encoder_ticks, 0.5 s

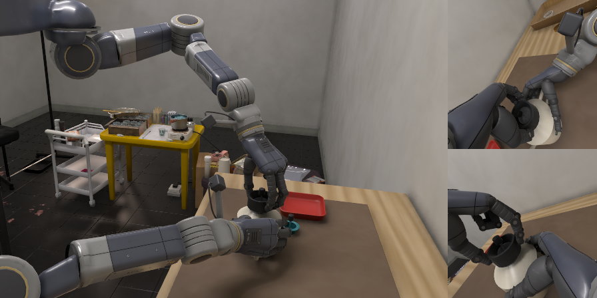R joints 29 42 -82 73 81 -15 33, 554 97 924, -6 91 -42, 100 7 1, 94, tips 15 -7 124, 21 103 125, 4 100 127, -12 97 123, -28 99 105. L joints 39 97 -109 90 87 -35 16, 552 105 982, 0 1 -100, -77 63 1, 49, tips 14 -16 124, 25 -79 125, 6 -80 125, -10 -43 56, -22 -41 51. Torso joints 629. Base. Camera 579 -669 1388, -14 92 -36, 99 16 5
2372,2523,1115,2874,2965,1878,2419,94,15,-7,124,21,103,125,4,100,127,-12,97,123,-28,99,105,2492,3151,805,3073,3037,1650,2226,49,14,-16,124,25,-79,125,6,-80,125,-10,-43,56,-22,-41,51,629,0,0,2048

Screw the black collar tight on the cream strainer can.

2370,2524,1116,2871,2968,1875,2421,79,16,33,125,20,80,129,4,88,127,-12,90,124,-28,100,105,2467,2948,1056,2857,3261,1324,1465,35,17,-40,119,23,-67,124,6,-66,122,-10,-43,56,-21,-41,51,629,0,0,2048
